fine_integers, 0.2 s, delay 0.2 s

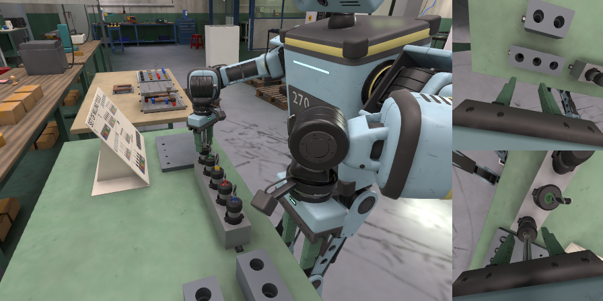R 398 -155 980, 0 0 -100, 76 66 0, 55. L 378 401 1058, 0 0 -100, -1 -100 0, 46. Base. Camera 592 655 1413, -28 -83 -48, -95 32 1
39762,-15460,98016,-13027,-28565,-37,5546,37788,40085,105785,-31408,168,18,4629,0,0,0

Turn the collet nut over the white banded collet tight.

39757,-15574,104977,-15213,-27483,-37,5546,37780,40109,105752,-31398,169,-3,4629,-13,6,1
